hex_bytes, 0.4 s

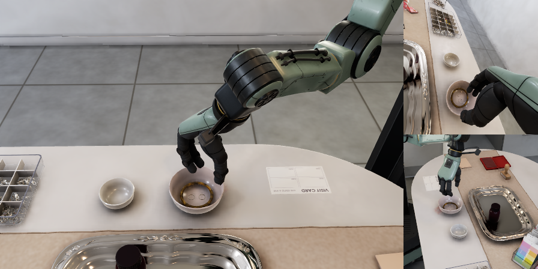R 13 558 492, 14 98 -15, -68 20 71, 48, tips 19 22 149, 30 89 150, 8 90 150, -13 48 80. Camera 674, 0 68 73, 100 0 0

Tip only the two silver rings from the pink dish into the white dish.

8037F083080280980E952800800800800800800800800800800800800
